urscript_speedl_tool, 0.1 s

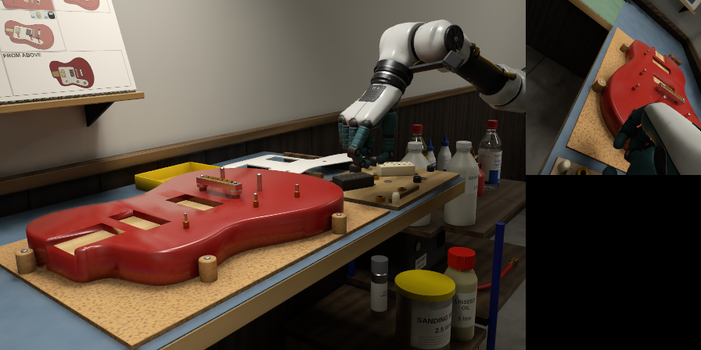R 174 191 802, 0 100 0, -77 0 -64, 11, tips 18 28 106, 18 66 108, 6 43 74, -10 40 66, -21 39 60. Base. Camera 258, -1 24 97, 100 4 0

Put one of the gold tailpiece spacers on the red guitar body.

speedl(in_tool([0.019, -0.025, 0.077, 0.00, 0.00, 0.00]), a=5)
rq_move(224)
set_thumb([0.000, 0.000, 0.000])
set_index([0.000, 0.000, 0.000])
set_middle([0.000, 0.000, 0.000])
set_ring([0.000, 0.000, 0.000])
set_little([0.000, 0.000, 0.000])
set_base([0.000, 0.000, 0.00])
